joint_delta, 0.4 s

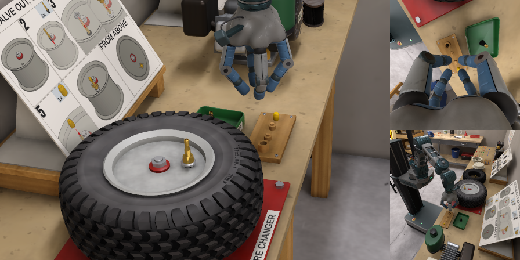R joints 22 1 26 96 0 58 37, 591 -220 138, 0 0 -100, 51 -86 0, 28, tips 0 -23 157, 23 0 157, 0 23 158, -23 0 157. Torso joints 589. Camera 201 777 734, 39 -74 -54, -90 -43 -7

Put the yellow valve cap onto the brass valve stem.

R576486601445501450243500i500500500m500500500r500500500
